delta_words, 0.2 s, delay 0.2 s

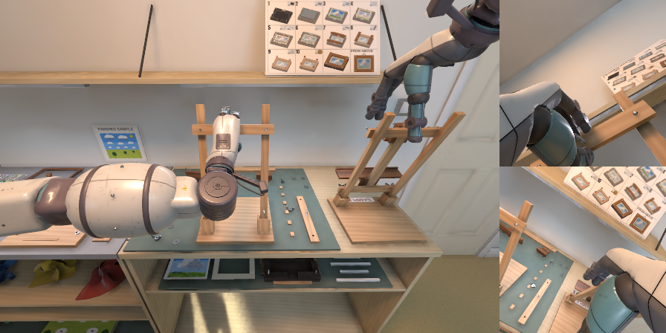R 307 133 422, 0 100 0, 0 0 100, 119, tips 21 -14 152, 30 130 154, 6 130 155. L -52 205 574, -1 24 97, 4 97 -24, 24, tips 21 -34 153, 34 -78 155, 9 -79 154. Base. Head 0 30. Camera 1443, 0 50 87, 100 0 0

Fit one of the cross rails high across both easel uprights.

R right 0m500500500 L down 2 away 5 close 15t503482496i499510497m500506498 B500500500
